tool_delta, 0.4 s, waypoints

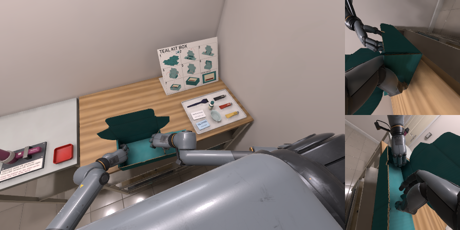R -69 707 265, -12 98 16, -96 -15 23, 31, tips 17 23 123, 26 71 125, 6 71 125, -15 72 121. L -277 740 249, -24 72 65, -95 -3 -31, 4, tips 15 -35 123, 24 -55 124, 6 -56 124, -13 -56 121. Base. Camera 1613, 0 84 55, 100 0 0

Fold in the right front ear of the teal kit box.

R504466454506506521509t500495500i500504500m500504500r500504500 L506502507500498500496t505475489i499514494m500508497r500503499 B500500500
